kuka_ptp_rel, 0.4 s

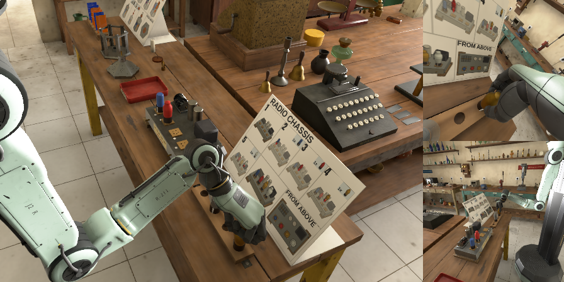R joints 26 1 113 -32 -95 54, 441 -283 891, 0 0 -100, 4 -100 0, 34, tips 20 30 148, 31 82 150, 8 82 149, -13 49 77. Torso joints 705. Base. Camera -118 -428 1683, 69 32 -65, 47 -88 7

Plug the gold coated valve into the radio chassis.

PTP_REL {A1 0.06, A2 0.59, A3 1.03, A4 -0.06, A5 -1.35, A6 -0.92}
GRIP(17.9)
SET_thumb({thumb_x 0.2, thumb_y 5.2, thumb_z -2.5})
SET_index({index_x -0.3, index_y -4.7, index_z -1.5})
SET_middle({middle_x -0.2, middle_y -3.8, middle_z -1.9})
SET_ring({ring_x 0.0, ring_y 0.1, ring_z -2.6})
